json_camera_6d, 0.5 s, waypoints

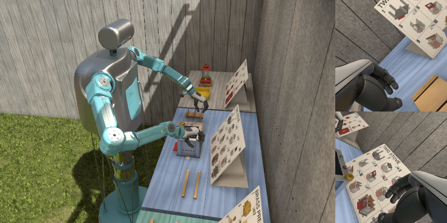R 148 165 1455, 35 74 58, 85 -51 14, 32, tips 16 23 124, 24 71 125, 6 70 125. L 227 -7 1913, 10 87 48, -95 -5 29, 18, tips 15 -31 124, 24 -63 125, 6 -63 125. Base. Camera 1073, -3 -87 -50
{"right": {"position": [0.148, 0.165, 1.455], "rotation": [-0.399, -0.442, 0.804, 0.850, -0.508, 0.142], "gripper": 0.032, "thumb": [0.016, 0.023, 0.124], "index": [0.024, 0.071, 0.125], "middle": [0.006, 0.070, 0.125]}, "left": {"position": [0.227, -0.007, 1.913], "rotation": [-0.282, 0.488, -0.826, -0.954, -0.054, 0.294], "gripper": 0.018, "thumb": [0.015, -0.031, 0.124], "index": [0.024, -0.063, 0.125], "middle": [0.006, -0.063, 0.125]}, "base": [0.000, 0.000, 0.000]}

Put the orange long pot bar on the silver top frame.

{"right": {"position": [0.148, 0.165, 1.456], "rotation": [-0.398, -0.442, 0.804, 0.850, -0.507, 0.142], "gripper": 0.032, "thumb": [0.016, 0.023, 0.124], "index": [0.024, 0.071, 0.125], "middle": [0.006, 0.070, 0.125]}, "left": {"position": [0.243, -0.033, 2.023], "rotation": [-0.210, 0.495, -0.843, -0.970, -0.001, 0.241], "gripper": 0.018, "thumb": [0.015, -0.030, 0.124], "index": [0.024, -0.063, 0.125], "middle": [0.006, -0.064, 0.125]}, "base": [0.000, 0.000, 0.000]}
